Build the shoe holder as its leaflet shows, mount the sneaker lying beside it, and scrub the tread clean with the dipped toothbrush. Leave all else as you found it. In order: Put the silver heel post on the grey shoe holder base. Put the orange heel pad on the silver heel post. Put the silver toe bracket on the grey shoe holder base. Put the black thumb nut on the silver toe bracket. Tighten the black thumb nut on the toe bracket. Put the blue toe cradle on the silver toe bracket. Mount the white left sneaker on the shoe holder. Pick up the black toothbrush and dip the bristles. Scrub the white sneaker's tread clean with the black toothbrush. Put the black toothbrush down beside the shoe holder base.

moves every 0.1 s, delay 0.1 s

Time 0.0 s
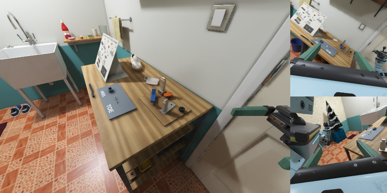C540 R551550280400508505506513599110e609612238 L408545290558507581580475445110e384612215

hold
R500497500e505495497 L500497500e496495493
R500489500e511484492 L500489499e490484484
R500481499e514474490 L500481499e487473480
R500477499501500500500e514470490 L500476499e487468481
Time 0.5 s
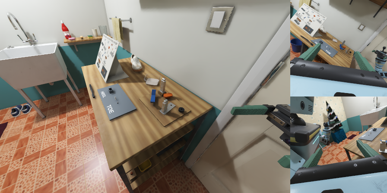C540 R551550281400508505506513599110e611611237 L408544291558507581580475445110e381611213

R500477500e513470492 L500477500e489469484
R500480501e510473492 L500481501e493473486
R500487501499500500500e507479491 L500488501e496479486
Re505489492 Le497489489
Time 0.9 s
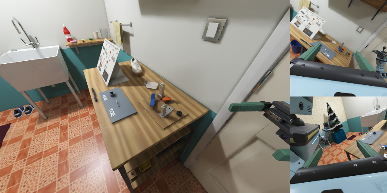C540 R551550283400508505506512599110e616608236 L408544293558507581580475445110e376607208

L499501500
R500500500
L500499500
hold
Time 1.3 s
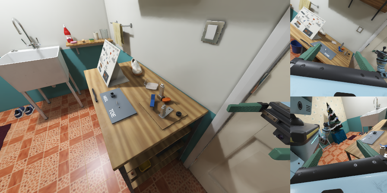C540 R551551284400508505506513599110e618606235 L408545294558507581580475445110e376606206

R498500502500501499460
R493502507500503497460
R486505515500506495460
R478507524500510491473
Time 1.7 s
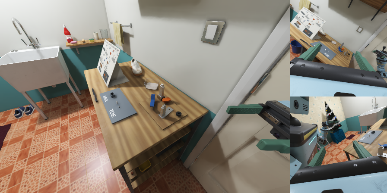C540 R549551286401511508509513599080e618605235 L408545294558507581580475445110e375605206

R472509530499514488500
R468511533498516486500
R467512533497517485500e519458532
R469512529497517485500e505468541
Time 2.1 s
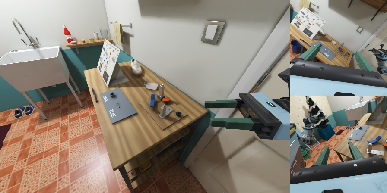C540 R536556299408529526531511595060e626594243 L408545294558507581580475445110e375605206

R472511525496516486500e484487550
R472512524494517486500e465498559
R470513523493519485500e456493564
R469513519491521484500e450483564
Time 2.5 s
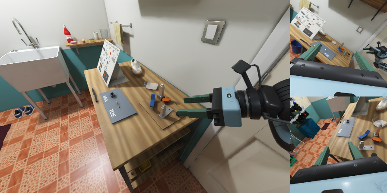C540 R523561310425550544555508583060e620586264 L408545294558507581580475445110e375605206

R469513515490522484500e448473559
R471513509489522485500e447468551
R474513503487521486500e451461542
R477512499487520487500e459457534 L500500500
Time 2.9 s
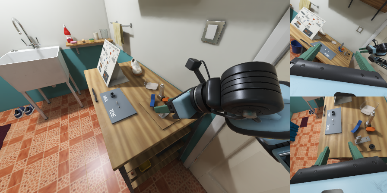C540 R511567315455572553579504561060e599576289 L408545294558507581580475445110e375605206

R481510496488517489500e466459524
R486508494490514492500e474469516
R490505495493510496500e482479509
R495503497495505498500e490490504
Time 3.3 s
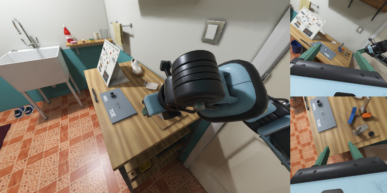C540 R503571314479585549592500540060e583560300 L408545294558507581580475445110e375605206

R498501499e496496501
hold
R500500500500500500500
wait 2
B501503498
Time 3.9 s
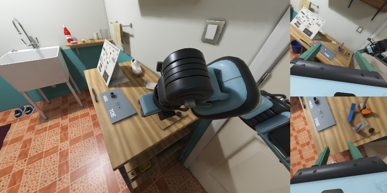C540 R502571313482587546593500537060e581557301 L408545294558507581580475445110e375605206

B502507496
B503510495
B504513494
B505516492
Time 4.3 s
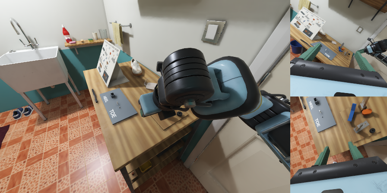C540 R502571313481587546593500537060e581557301 L408545294558507581580475445110e376605206

B506520489
B507523488
B507525487
B508527486
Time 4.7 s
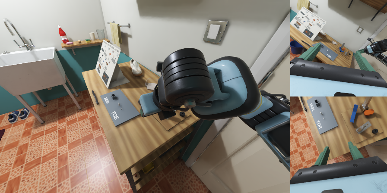C540 R502571313481587546593500537060e582557301 L408545294558507581580475445110e377605205

B509530484
B510532483
B510534482
B511535481
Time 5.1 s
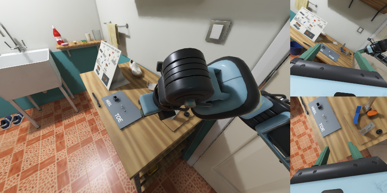C540 R502571313481587546593500537060e582557301 L408545294558507581580475445110e377605205

B511536480
R500500500 B512537480
B512538480
B512539480
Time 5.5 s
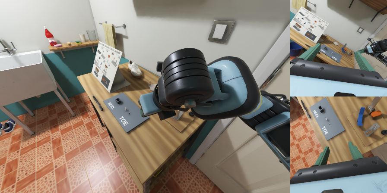C540 R502571313481587546593500537060e582557301 L408545294558507581580475445110e377605205

B512540479
B512539479
B512539479
B512538480
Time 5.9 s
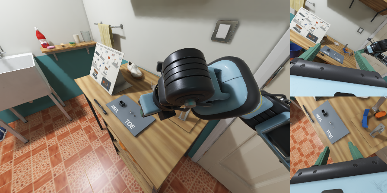C540 R502571313481587546593500537060e582557301 L408545294558507581580475445110e378605205

B511536481
B511535482
B510534482
B510532483
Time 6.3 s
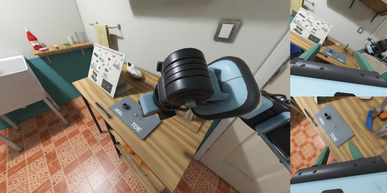C540 R502571313481587546593500537060e582557301 L408545294558507581580475445110e377605205

B509530484
B508527485
B508525487
B507522488
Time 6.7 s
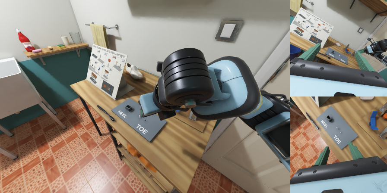C540 R502571313482587546593500537060e582557301 L408545294558507581580475445110e377605205

B506520490
B505517491
B504514493
B503510495
